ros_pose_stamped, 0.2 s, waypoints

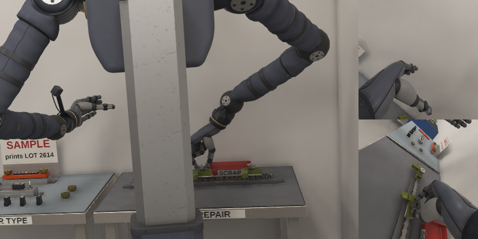R 413 -132 65, 0 0 -100, 31 95 0, 11, tips 15 29 124, 16 64 125, 7 45 63, -10 42 56, -22 42 51. L 457 159 277, 39 -92 6, -91 -40 -11, 96, tips 15 12 123, 21 -106 124, 4 -106 125, -13 -107 122, -28 -104 102. Camera -1419 22 527, 98 -5 -17, -6 -100 -6
right_pose: {position: {x: 0.4126, y: -0.1323, z: 0.0648}, orientation: {x: 0.156, y: 0.988, z: -0.001, w: 0.002}}
right_gripper: {position: 0.0106}
right_thumb: {thumb_x: 0.0148, thumb_y: 0.0288, thumb_z: 0.1239}
right_index: {index_x: 0.0156, index_y: 0.0642, index_z: 0.1248}
right_middle: {middle_x: 0.0069, middle_y: 0.0445, middle_z: 0.0630}
right_ring: {ring_x: -0.0102, ring_y: 0.0421, ring_z: 0.0562}
right_little: {little_x: -0.0219, little_y: 0.0416, little_z: 0.0509}
left_pose: {position: {x: 0.4566, y: 0.1587, z: 0.2775}, orientation: {x: 0.551, y: -0.410, z: 0.629, w: 0.365}}
left_gripper: {position: 0.0960}
left_thumb: {thumb_x: 0.0150, thumb_y: 0.0120, thumb_z: 0.1231}
left_index: {index_x: 0.0211, index_y: -0.1056, index_z: 0.1242}
left_middle: {middle_x: 0.0040, middle_y: -0.1062, middle_z: 0.1253}
left_ring: {ring_x: -0.0126, ring_y: -0.1069, ring_z: 0.1215}
left_little: {little_x: -0.0281, little_y: -0.1044, little_z: 0.1022}

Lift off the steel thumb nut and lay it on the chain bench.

right_pose: {position: {x: 0.4139, y: -0.1329, z: 0.0668}, orientation: {x: -0.030, y: 1.000, z: 0.000, w: -0.001}}
right_gripper: {position: 0.0000}
right_thumb: {thumb_x: 0.0170, thumb_y: 0.0476, thumb_z: 0.1179}
right_index: {index_x: 0.0180, index_y: 0.0476, index_z: 0.1191}
right_middle: {middle_x: 0.0069, middle_y: 0.0446, middle_z: 0.0629}
right_ring: {ring_x: -0.0097, ring_y: 0.0410, ring_z: 0.0570}
right_little: {little_x: -0.0215, little_y: 0.0416, little_z: 0.0508}
left_pose: {position: {x: 0.4566, y: 0.1585, z: 0.2777}, orientation: {x: 0.551, y: -0.410, z: 0.629, w: 0.365}}
